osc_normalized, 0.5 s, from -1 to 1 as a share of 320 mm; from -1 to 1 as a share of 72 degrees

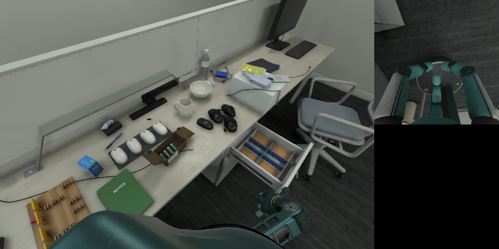R 449 -86 661, 0 0 -100, -71 -70 0, 21, tips 0 -19 152, 16 9 152, -16 10 152. Base. Head 41 49. Camera 87 51 1471, 49 43 -76, 66 -75 0

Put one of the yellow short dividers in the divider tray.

[-0.001, 0.000, 0.000, 0.000, 0.000, 0.000, 0.71, 0.000, 0.000, 0.000, 0.000, 0.000, 0.000, 0.000, 0.000, 0.000, -0.379, 0.012, -0.052, 0.000, 0.000]
